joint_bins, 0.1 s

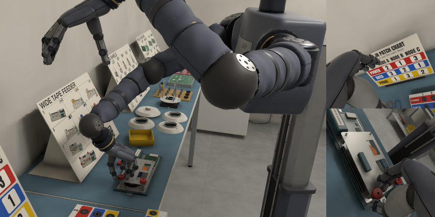R joints 63 -1 -95 49 92 -100 -146, 453 -27 51, 0 0 -100, -95 -32 0, 21, tips 15 29 124, 23 64 125, 6 65 125, -10 43 56, -22 42 51. L joints 92 51 -58 103 70 -98 44, 560 255 503, 0 0 -100, -100 0 0, 96, tips 15 12 123, 21 -106 124, 4 -106 125, -13 -107 122, -28 -104 102. Torso joints 862. Base. Camera 476 1068 699, -12 -93 -35, -99 10 7

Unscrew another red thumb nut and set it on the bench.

126 140 135 138 138 143 159 63 128 128 128 128 128 128 128 128 128 128 128 129 128 128 128 128 128 128 128 128 128 128 255 128 128 128 128 128 128 128 128 128 128 128 128 128 128 128 128 128 128 128
